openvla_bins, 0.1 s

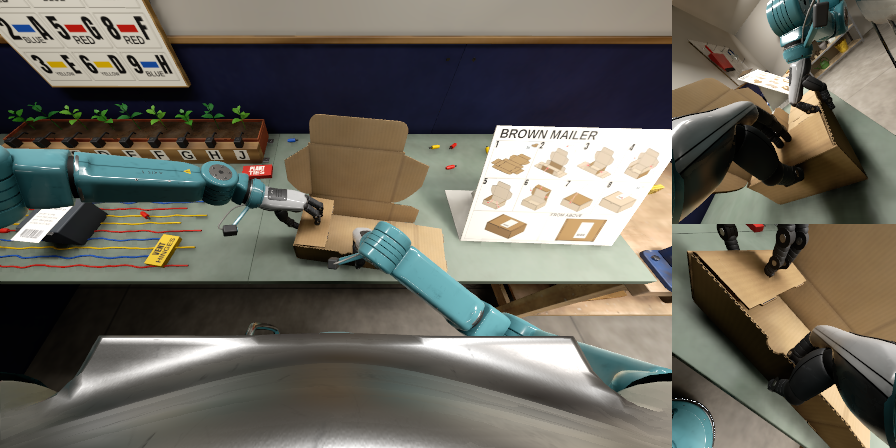R 58 93 591, -4 67 74, 0 -74 68, 0, tips 17 30 123, 21 41 122, 5 40 121. L -73 -5 577, 34 48 81, -93 28 23, 41, tips 13 -14 125, 21 -70 125, 4 -70 124. Base. Head 0 57. Camera 566, 0 -54 -84

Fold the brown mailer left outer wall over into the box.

128 128 128 128 128 128 0 128 128 128 128 128 128 128 128 128 129 129 130 128 121 140 67 128 125 127 128 130 128 128 129 128 128 128 128 128 128
